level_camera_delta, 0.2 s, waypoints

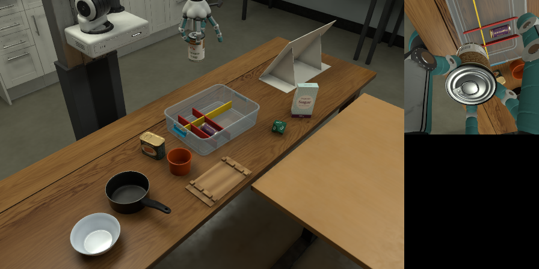R -16 601 1322, 0 100 1, -48 1 -88, 57, tips 0 -36 146, 89 -29 145, 22 30 146, -21 30 146, -90 -29 145. Base. Camera 1011, 1 64 77, 100 -1 0

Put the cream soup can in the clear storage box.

R500499501500500500485t500523489i501500500m488481491r512483492l500500500 B497482500
